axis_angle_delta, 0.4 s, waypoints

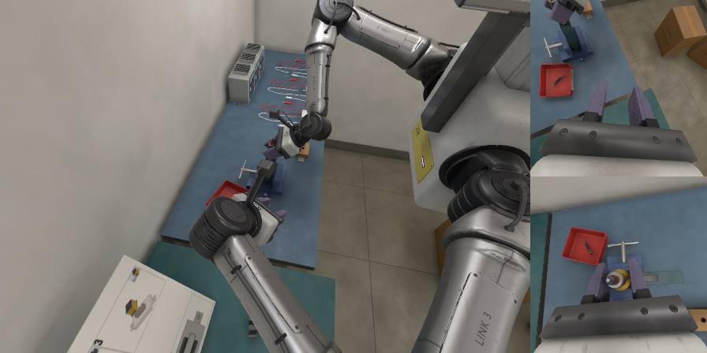R 491 9 169, 73 13 -67, 17 -99 0, 30. L 411 295 280, -31 -68 -67, -91 41 0, 36. Base. Camera 361 557 735, 16 -61 -78, -96 -29 3

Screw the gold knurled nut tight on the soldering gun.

right position: -0.2 -0.3 0.0; rotation: 0.00 0.00 -1.00 48.1; gripper: 0.0
left position: 0.0 -0.1 0.0
base: 0.0 0.0 0.0
